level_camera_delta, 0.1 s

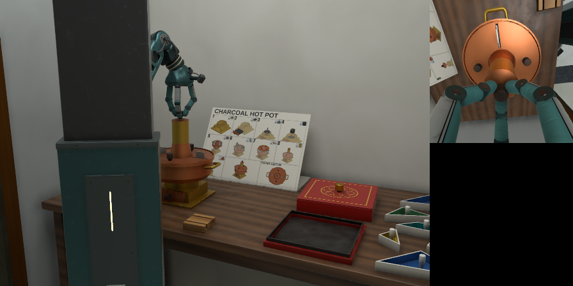R -119 239 1469, -1 100 1, -90 0 -43, 16, tips 0 -16 152, 14 8 152, -14 8 152. Base. Camera 542, 0 23 97, 100 0 0

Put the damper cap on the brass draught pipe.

R500500500500500500501t500499500i501500500m499500500 B500500500
